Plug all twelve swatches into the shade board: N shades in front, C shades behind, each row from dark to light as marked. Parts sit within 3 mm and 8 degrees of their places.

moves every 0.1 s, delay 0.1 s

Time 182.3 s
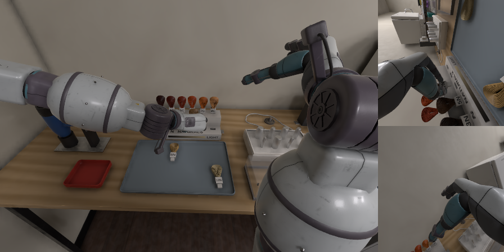C539 R547534351463539584580467551119t521486652i530630654m506630655e544635265 L503611395500554584400502499008t522462654i524424655m509445579e375530332

L498506505t502493498i501507498
L499504502m500500501
L500502501
Lt501492498
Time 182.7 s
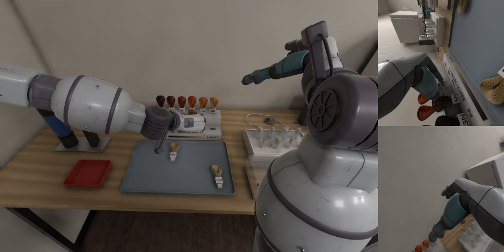C539 R547534351462539584580467551119t521486652i530630654m506630655e544635265 L502613398500553584400502499009t523463653i524424655m509445579e375532333

L500501500
hold
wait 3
L500502499500499500500t500493499i501506499m500500502
L501503499
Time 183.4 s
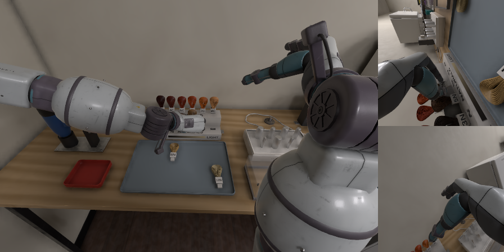C539 R547534351462539584580467551119t521486652i530630654m506630655e544635265 L502614398500553585400502499009t523463653i524424655m509445580e375532333

L501504500m500500502
L500503501
L500503500t501494498m500500501
hold
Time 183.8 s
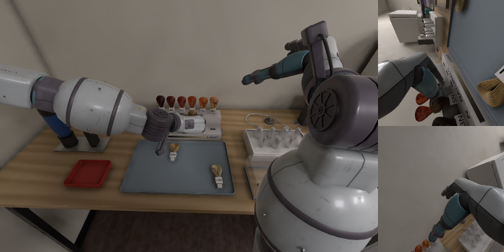C539 R547534351462539584580467551119t521486652i530630654m506630655e544635265 L502615398499553585400502498009t523463654i524423656m509445582e376533333

L500502500
L500502500
hold
L500501500t500494499m500501501
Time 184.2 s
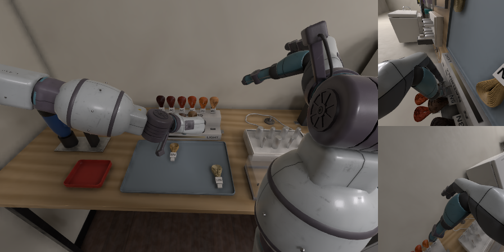C539 R547534351462539584580467551119t521486652i530630654m506630655e544635265 L502616398499553585400502498009t523463653i524423656m509445582e376533333

L500502500
hold
L500500500i501507498
Lt501493499i501508498
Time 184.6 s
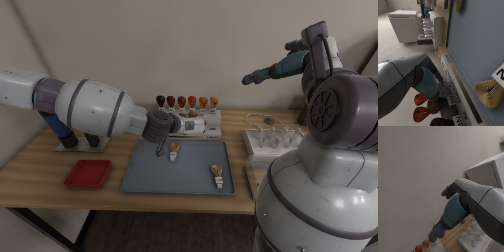C539 R547534351462539584580467551119t521486652i530630654m506630655e544635265 L502616398499553585400502498008t523463653i524423656m509446583e376534334

Lm500499499
Li501507498
Lm500499498
hold
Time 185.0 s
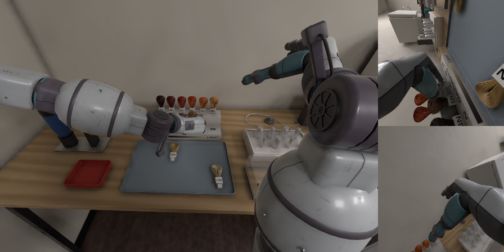C539 R547534351462539584580467551119t521486652i530630654m506630655e544635265 L502616398499553585400502498009t523463654i524423655m509445582e376534333

Lt501494498i501506498
L500502500m500501501
L500504500m500501502
L500506500500500499500
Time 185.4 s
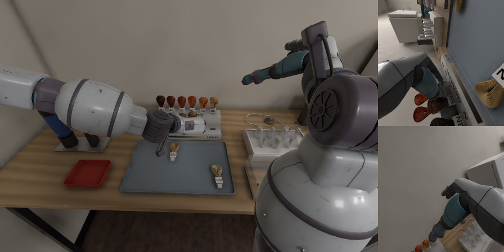C539 R547534351462539584580467551119t521486652i530630654m506630655e544635265 L502616398499553585400502498009t523463654i524423655m509445581e376534334

L499507500500499499500t502493499i501507499
L499508500499499499500t502492498i501508498m500500499
L499507500t502491498i501509497m500499498e501500501
L499507500500500499500t502490498i501510497m500499497e503496502
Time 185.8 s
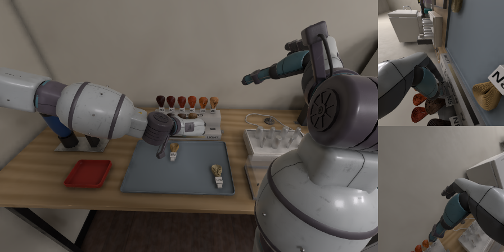C539 R547534351462539584580467551119t521486652i530630654m506630655e544635265 L502618398499553585400503497008t522463653i524423655m509445583e377535334

L500506500500499499500i502511497e504495503
L500505500m500500498
Lt503489497
hold
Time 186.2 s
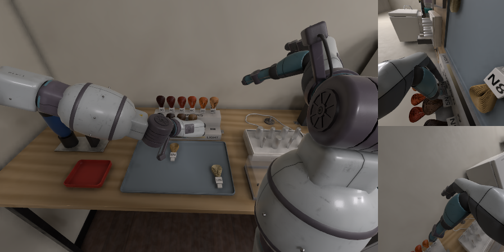C539 R547534351462539584580467551119t521486652i530630654m506630655e544635265 L502620398499553585400504496008t522463653i524424655m509444580e378534335

hold
L500503501498499499500
L500502501497498499500
L500502501496498499500
L500502501497498499500
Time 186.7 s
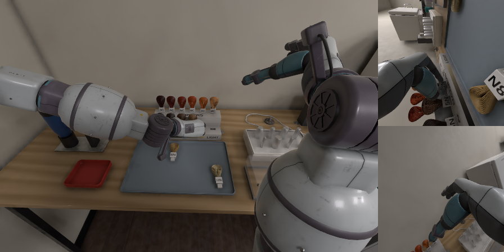C539 R547534351462539584580467551119t521486652i530630654m506630655e544635265 L502620398499555584400505495008t522462653i524423655m509445579e378534335

hold
Lt504489498
L500503501499500500500
hold
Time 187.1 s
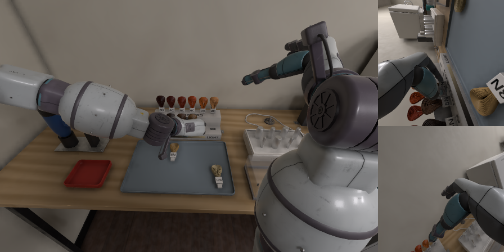C539 R547534351462539584580467551119t521486652i530630654m506630655e544635265 L502620398498556583400506493008t522462653i524424655m509445579e379533335

hold
L500503501498499500500
L500502501497499500500
L500502501497499500500
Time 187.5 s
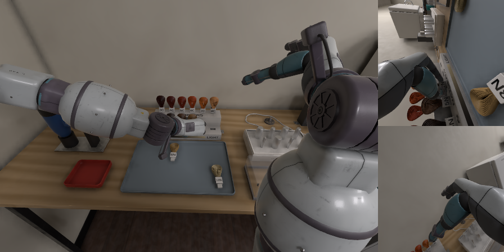C539 R547534351462539584580467551119t521486652i530630654m506630655e544635265 L502620398497557582400506492008t522463654i524424655m509445579e379533335

L500503501497499500500
L500503501
hold
hold
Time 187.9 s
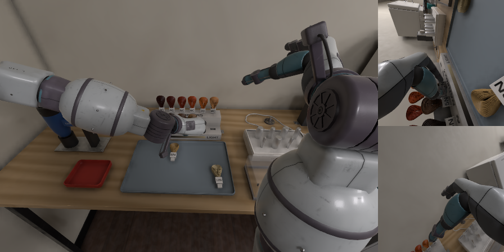C539 R547534351462539584580467550119t521486652i530630654m506630655e544635265 L502619398497560580401506491008t522463654i524424655m509445579e379532335

L500503501498500500500
L500503502497499500500
L500503502497499500500
L500503502497499501500
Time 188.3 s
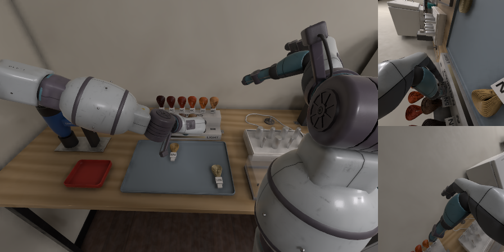C539 R547534351462539584580467550119t521486652i530630654m506630655e544635265 L502619399496562579401506490008t522463654i524424655m509445579e380531336

L500503501
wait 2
L500502501t504491498i501507498
L500501501t501497499i500502499
Lt500501500i500499500
hold
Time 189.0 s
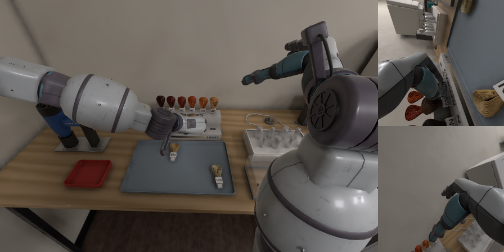C539 R547534351462539584580467551119t521486652i530630654m506630655e544635265 L502619398495563577401505490009t522464654i524423655m509445579e380529336

Lt500501500i500499500
L500500500i500499500
L501497497t500503500i500497500
L502493492499500500500t500506500i499493500m500500502
L502489488497501500500m500501508
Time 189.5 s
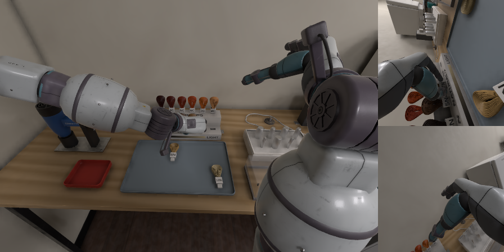C539 R547534351462539584580467551119t521486652i530630654m506630655e544635265 L503619397495563577401505490014t522466654i524420655m509445579e380529336

L500487486493501500500t500502500m500502509
L495488486486501500500m500501509
L490489488481502501500m500500503
L488490490479502501500m500500503
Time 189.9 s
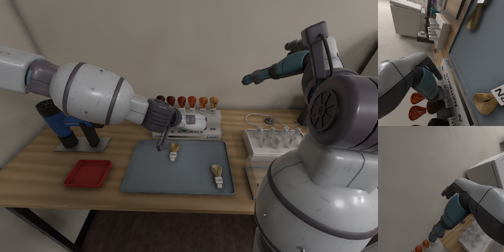C539 R547534351462538584580467551119t521486652i530630654m506630655e544635265 L502614391497573568400504491019t522470654i523415655m509447589e379523334

L490492492483501500500m500500503
L492495494486501500500
L492497494488501501500m500499502
L492496494489501501500
